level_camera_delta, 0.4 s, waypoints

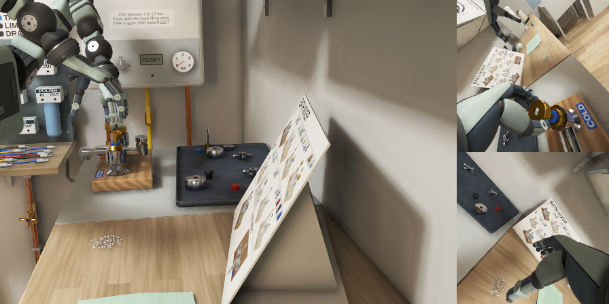R -258 184 1002, 0 100 0, 100 0 0, 81, tips 13 -10 103, 18 89 104, 3 90 105, -11 90 102. L -301 267 1295, 3 100 1, -50 0 86, 36, tips 13 -14 105, 21 -63 105, 5 -64 105, -9 -36 47. Base. Camera 433, -1 26 97, 100 2 0

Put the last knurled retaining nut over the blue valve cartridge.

R500500500 L501528500500500500485t501483497i499508499m500508498r500500500 B500500500
